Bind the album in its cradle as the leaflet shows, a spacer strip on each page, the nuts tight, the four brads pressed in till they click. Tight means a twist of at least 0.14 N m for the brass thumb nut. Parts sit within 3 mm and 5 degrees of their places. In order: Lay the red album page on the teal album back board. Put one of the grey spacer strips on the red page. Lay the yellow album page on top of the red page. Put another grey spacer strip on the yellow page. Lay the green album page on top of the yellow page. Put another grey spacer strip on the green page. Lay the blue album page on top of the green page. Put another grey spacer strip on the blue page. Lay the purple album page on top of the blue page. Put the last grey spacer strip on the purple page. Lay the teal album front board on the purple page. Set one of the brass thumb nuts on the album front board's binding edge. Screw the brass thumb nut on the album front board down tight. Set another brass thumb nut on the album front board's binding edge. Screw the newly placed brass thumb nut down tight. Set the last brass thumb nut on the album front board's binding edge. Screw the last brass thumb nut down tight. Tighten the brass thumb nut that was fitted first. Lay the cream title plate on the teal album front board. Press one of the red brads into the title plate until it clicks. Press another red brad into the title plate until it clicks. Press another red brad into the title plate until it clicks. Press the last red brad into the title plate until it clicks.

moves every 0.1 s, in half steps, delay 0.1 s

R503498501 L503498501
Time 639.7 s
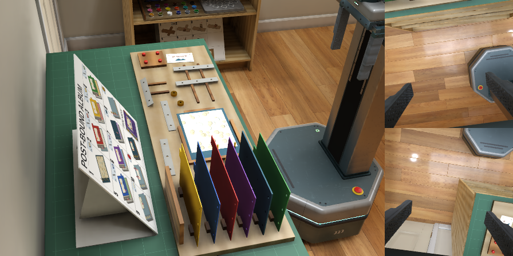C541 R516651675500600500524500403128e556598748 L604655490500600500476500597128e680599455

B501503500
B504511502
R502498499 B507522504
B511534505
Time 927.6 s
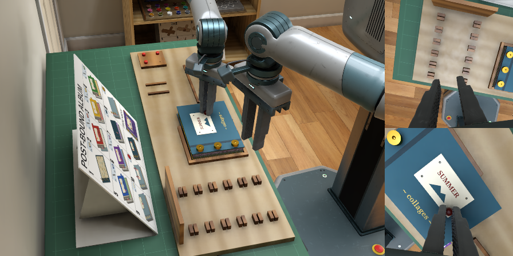C541 R518715512500600500415500553011e517646597 L540671432500600500446500584029e610610385

R501494502
hold
hold
hold
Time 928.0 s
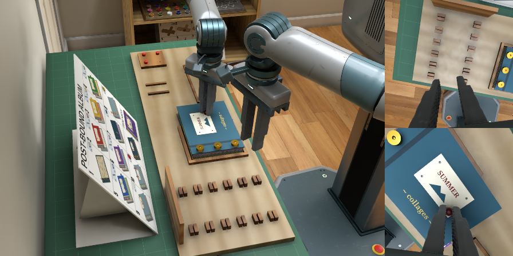C541 R518715512500600500415500553011e517646597 L539671432500600500446500584029e610610385

R501496502
R501498502500500500510
R502500503500500500509
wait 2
R501498502
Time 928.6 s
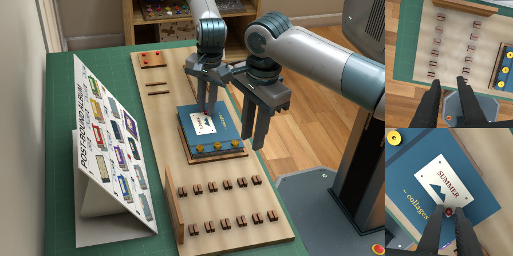C541 R518715512500600500415500553020e517646597 L539671432500600500446500584029e610610385

R499486503
R497474509500500500504
R483468531
R463468559
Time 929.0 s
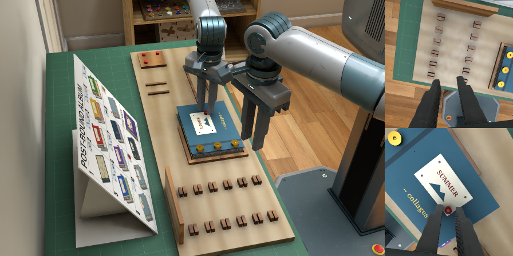C541 R518712513500600500415500552024e517645598 L539671432500600500446500584029e610610385

R439480592
R424492615
R412502630e516484615
R409506637e520482615
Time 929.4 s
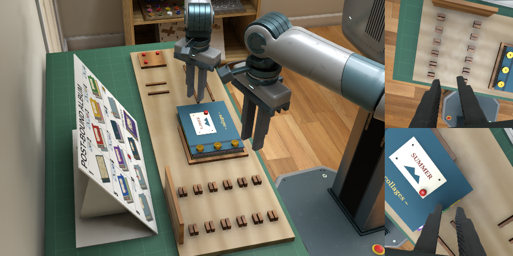C541 R507710529500600500415500553024e518642613 L539671432500600500446500584029e610610385

R408506638
R409506637
R408506638500500500500
R408508638
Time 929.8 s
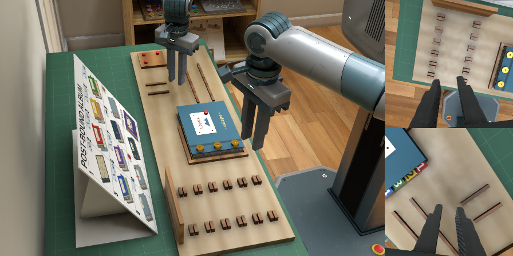C541 R492712550500600500415500552024e522640630 L539671432500600500446500584029e610610385

R409508640
R409508637
R412506633
R418504624
